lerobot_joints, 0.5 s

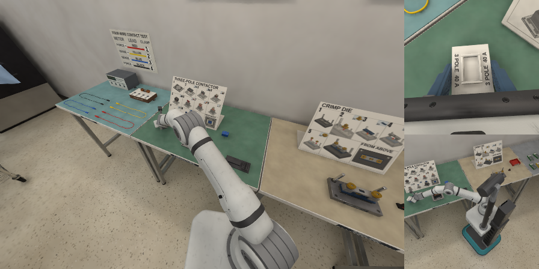R joints -43 64 63 126 -9 60, 705 566 24, 62 40 -67, 55 -84 0, 57. Torso joints 504. Base. Head 9 46. Camera 3 162 687, 69 10 -72, 15 -99 0
{"j1.pos": -43.2, "j2.pos": 64.0, "j3.pos": 62.9, "j4.pos": 126.4, "j5.pos": -9.3, "j6.pos": 59.7, "grip.pos": 52, "t1.pos": 504.3, "forward.pos": 0.0, "left.pos": 0.0, "turn_left.pos": 0.0, "pan.pos": 8.6, "tilt.pos": 46.1}

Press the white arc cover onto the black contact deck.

{"j1.pos": -40.8, "j2.pos": 52.8, "j3.pos": 76.4, "j4.pos": 124.4, "j5.pos": -3.1, "j6.pos": 55.0, "grip.pos": 44, "t1.pos": 504.2, "forward.pos": 0.0, "left.pos": 0.0, "turn_left.pos": 0.0, "pan.pos": 8.6, "tilt.pos": 46.1}
